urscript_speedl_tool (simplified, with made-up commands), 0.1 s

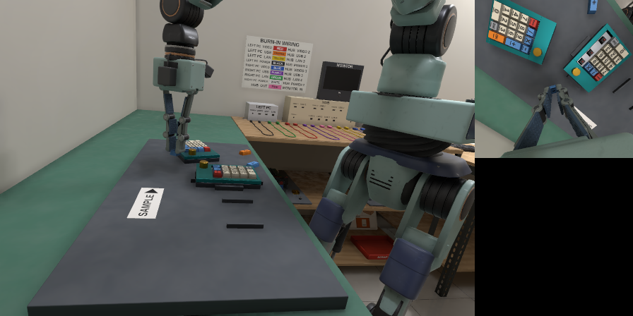R -127 162 610, -1 100 -1, 91 1 -42, 13. Camera 253, 3 29 96, 100 -10 0

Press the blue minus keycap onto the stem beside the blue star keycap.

speedl(in_tool([0.106, 0.134, 0.000, 0.07, -0.01, 1.83]), a=5)
rq_move(255)
